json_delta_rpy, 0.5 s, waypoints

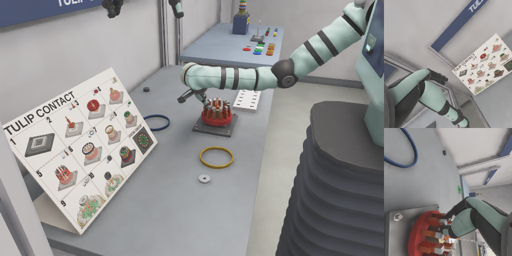R 501 -253 94, -39 -27 -88, 50 -87 5, 6, tips 13 27 105, 14 52 106, 6 38 53. L 466 278 500, 0 0 -100, -99 -14 0, 81, tips 13 10 103, 18 -89 104, 3 -89 105. Base. Camera 266 684 563, 25 -82 -51, -95 -30 1

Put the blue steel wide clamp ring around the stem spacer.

{"right": {"position": {"x": 11.8, "y": 6.3, "z": 6.4}, "thumb": {"thumb_x": 0.1, "thumb_y": -0.3, "thumb_z": 0.1}, "index": {"index_x": -1.0, "index_y": 0.0, "index_z": 0.0}, "middle": {"middle_x": 0.0, "middle_y": -1.0, "middle_z": 5.0}}, "base": {"forward": 0.0, "left": -0.1, "turn_left": 0.0}}
